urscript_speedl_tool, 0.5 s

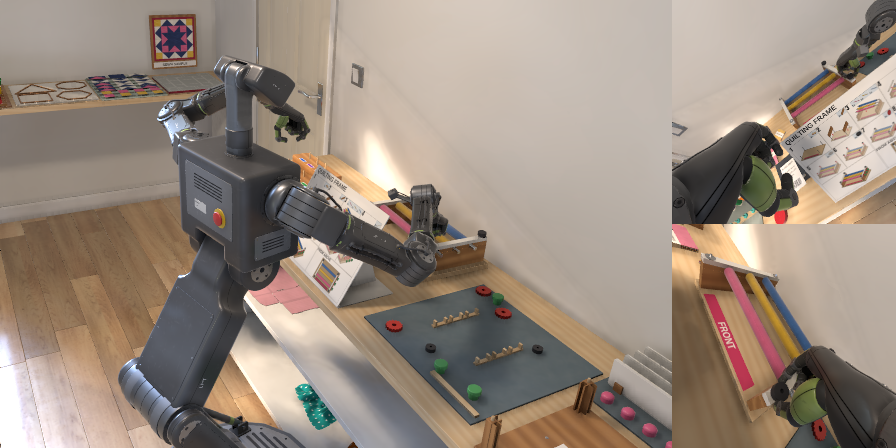R 324 933 1802, 0 100 0, 51 0 86, 11, tips 10 29 124, 18 64 125, 7 45 70, -10 41 62, -22 41 56. L -98 690 1953, 0 100 -1, -89 0 -45, 16, tips 17 -26 107, 17 -69 108, 6 -44 74, -10 -40 66, -22 -39 60. Base. Camera 1857, 3 44 90, 100 -6 0

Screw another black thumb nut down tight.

speedl(in_tool([0.000, 0.000, 0.000, 0.00, 0.00, 0.00]), a=5) # right
rq_move(206) # right
set_thumb([-0.008, -0.024, 0.003]) # right
set_index([0.002, 0.023, 0.003]) # right
set_middle([0.000, 0.000, 0.000]) # right
set_ring([0.000, 0.000, 0.000]) # right
set_little([0.000, 0.000, 0.000]) # right
speedl(in_tool([0.000, 0.000, 0.000, 0.00, 0.00, 0.00]), a=5) # left
rq_move(213) # left
set_thumb([0.000, 0.000, 0.000]) # left
set_index([0.000, 0.000, 0.000]) # left
set_middle([0.000, 0.000, 0.000]) # left
set_ring([0.000, 0.000, 0.000]) # left
set_little([0.000, 0.000, 0.000]) # left
set_base([0.000, 0.000, 0.000])
